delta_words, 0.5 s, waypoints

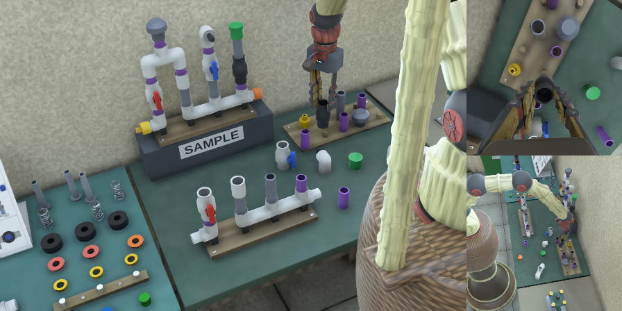R 181 941 1311, 0 100 0, 78 1 -62, 32. Base. Camera 1087, -6 65 76, 100 9 0

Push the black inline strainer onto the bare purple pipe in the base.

R left 53 up 81 near 170 tipnear 1 ccw 1 close 31 B500500500
